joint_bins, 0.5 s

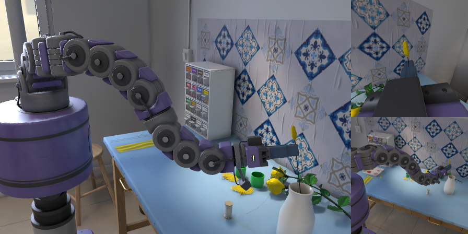R joints 78 28 -19 16 -10 -24 -5, 604 -597 268, 86 -49 16, -52 -82 23, 1. Torso joints 133. Base. Camera 28 -1124 601, 39 86 -32, 91 -41 0

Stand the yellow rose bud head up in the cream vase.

133 140 134 115 103 145 167 0 128 128 128 128
